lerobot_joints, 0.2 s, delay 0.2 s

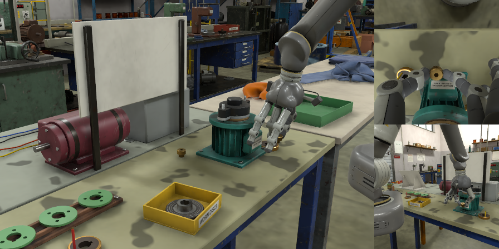R joints 19 22 37 124 -33 36 -96, 515 118 98, 14 5 -99, -52 85 -2, 22, tips 0 -25 175, 30 106 170, 0 21 178, -30 106 170. Torso joints 720. Camera -474 720 495, 91 -29 -31, -30 -95 1
{"j1.pos": 18.9, "j2.pos": 22.3, "j3.pos": 36.9, "j4.pos": 124.2, "j5.pos": -33.3, "j6.pos": 36.3, "j7.pos": -95.8, "grip.pos": 14, "thumb_x.pos": 0.0, "thumb_y.pos": -24.5, "thumb_z.pos": 174.9, "index_x.pos": 30.3, "index_y.pos": 106.3, "index_z.pos": 170.5, "middle_x.pos": 0.0, "middle_y.pos": 20.7, "middle_z.pos": 177.5, "ring_x.pos": -30.3, "ring_y.pos": 105.8, "ring_z.pos": 170.4, "t1.pos": 720.1}

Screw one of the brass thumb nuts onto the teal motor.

{"j1.pos": 20.1, "j2.pos": 12.7, "j3.pos": 41.7, "j4.pos": 123.0, "j5.pos": -24.7, "j6.pos": 36.1, "j7.pos": -90.3, "grip.pos": 4, "thumb_x.pos": 0.0, "thumb_y.pos": -12.0, "thumb_z.pos": 170.9, "index_x.pos": 30.3, "index_y.pos": 98.3, "index_z.pos": 175.0, "middle_x.pos": 0.0, "middle_y.pos": 1.2, "middle_z.pos": 170.0, "ring_x.pos": -30.3, "ring_y.pos": 95.4, "ring_z.pos": 175.4, "t1.pos": 720.0}
